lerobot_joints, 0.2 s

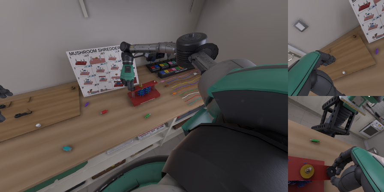R joints 92 41 -105 62 -52 98 53, 477 -258 119, 0 1 -100, -82 57 0, 12, tips 11 32 123, 21 66 125, 6 52 121, -10 43 56, -22 42 51. L joints 53 41 -30 118 45 -105 42, 488 191 278, 0 0 -100, -100 0 0, 96, tips 15 12 123, 21 -106 124, 4 -106 125, -13 -107 122, -28 -104 102. Torso joints 351. Base. Head -37 46. Camera 81 -46 527, 53 -42 -74, -60 -80 2
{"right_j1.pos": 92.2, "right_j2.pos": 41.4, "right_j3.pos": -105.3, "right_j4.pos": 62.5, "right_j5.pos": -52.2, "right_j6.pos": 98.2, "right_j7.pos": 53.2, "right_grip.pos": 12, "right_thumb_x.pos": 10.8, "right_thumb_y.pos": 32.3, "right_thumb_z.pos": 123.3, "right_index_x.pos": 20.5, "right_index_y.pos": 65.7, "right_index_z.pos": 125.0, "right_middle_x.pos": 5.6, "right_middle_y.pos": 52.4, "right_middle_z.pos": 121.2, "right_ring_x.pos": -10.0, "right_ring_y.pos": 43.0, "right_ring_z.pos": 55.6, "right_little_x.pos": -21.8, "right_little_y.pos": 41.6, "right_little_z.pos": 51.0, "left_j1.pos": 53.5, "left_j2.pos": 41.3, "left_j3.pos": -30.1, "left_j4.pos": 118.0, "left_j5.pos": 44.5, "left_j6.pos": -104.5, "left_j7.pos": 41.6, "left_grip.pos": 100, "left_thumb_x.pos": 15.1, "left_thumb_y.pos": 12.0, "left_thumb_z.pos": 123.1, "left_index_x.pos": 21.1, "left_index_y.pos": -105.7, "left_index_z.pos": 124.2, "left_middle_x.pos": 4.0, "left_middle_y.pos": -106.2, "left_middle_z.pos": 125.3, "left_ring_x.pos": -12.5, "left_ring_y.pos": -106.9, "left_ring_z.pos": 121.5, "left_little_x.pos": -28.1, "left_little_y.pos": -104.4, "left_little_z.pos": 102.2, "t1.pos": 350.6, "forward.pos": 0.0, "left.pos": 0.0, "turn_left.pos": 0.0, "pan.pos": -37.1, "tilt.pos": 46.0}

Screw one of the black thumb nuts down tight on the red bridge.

{"right_j1.pos": 92.7, "right_j2.pos": 39.0, "right_j3.pos": -106.3, "right_j4.pos": 62.1, "right_j5.pos": -56.7, "right_j6.pos": 103.4, "right_j7.pos": 43.2, "right_grip.pos": 15, "right_thumb_x.pos": 11.8, "right_thumb_y.pos": 31.3, "right_thumb_z.pos": 123.3, "right_index_x.pos": 20.5, "right_index_y.pos": 66.7, "right_index_z.pos": 125.0, "right_middle_x.pos": 5.6, "right_middle_y.pos": 56.4, "right_middle_z.pos": 122.2, "right_ring_x.pos": -10.1, "right_ring_y.pos": 43.3, "right_ring_z.pos": 55.3, "right_little_x.pos": -21.4, "right_little_y.pos": 41.6, "right_little_z.pos": 51.0, "left_j1.pos": 53.5, "left_j2.pos": 41.3, "left_j3.pos": -30.2, "left_j4.pos": 118.3, "left_j5.pos": 44.5, "left_j6.pos": -104.7, "left_j7.pos": 41.8, "left_grip.pos": 100, "left_thumb_x.pos": 15.0, "left_thumb_y.pos": 12.0, "left_thumb_z.pos": 123.1, "left_index_x.pos": 21.1, "left_index_y.pos": -105.6, "left_index_z.pos": 124.2, "left_middle_x.pos": 4.0, "left_middle_y.pos": -106.2, "left_middle_z.pos": 125.3, "left_ring_x.pos": -12.6, "left_ring_y.pos": -106.9, "left_ring_z.pos": 121.5, "left_little_x.pos": -28.1, "left_little_y.pos": -104.4, "left_little_z.pos": 102.2, "t1.pos": 350.6, "forward.pos": 0.0, "left.pos": -0.1, "turn_left.pos": 0.0, "pan.pos": -37.2, "tilt.pos": 45.8}
